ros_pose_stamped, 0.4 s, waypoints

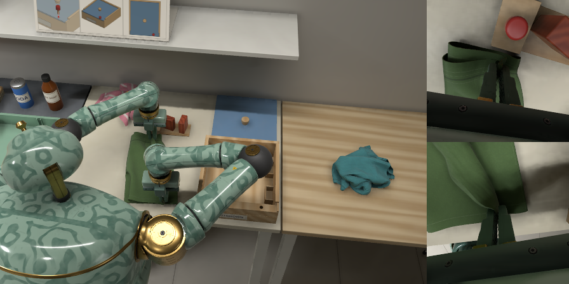R 382 -150 25, 1 0 -100, 15 -99 0, 4. L 630 -44 30, 0 1 -100, 15 -99 -1, 7. Base. Camera -340 -425 1213, 64 10 -77, 18 -98 2
right_pose: {position: {x: 0.3818, y: -0.1500, z: 0.0245}, orientation: {x: 0.997, y: 0.074, z: 0.004, w: 0.002}}
right_gripper: {position: 0.0044}
left_pose: {position: {x: 0.6298, y: -0.0442, z: 0.0297}, orientation: {x: -0.997, y: -0.074, z: 0.000, w: 0.004}}
left_gripper: {position: 0.0067}
base: {forward: 0.0000, left: 0.0000, turn_left: 0.000}

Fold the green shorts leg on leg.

right_pose: {position: {x: 0.3813, y: -0.1501, z: 0.0241}, orientation: {x: 0.997, y: 0.074, z: 0.004, w: 0.002}}
right_gripper: {position: 0.0154}
left_pose: {position: {x: 0.6301, y: -0.0444, z: 0.0292}, orientation: {x: -0.997, y: -0.074, z: 0.000, w: 0.004}}
left_gripper: {position: 0.0147}
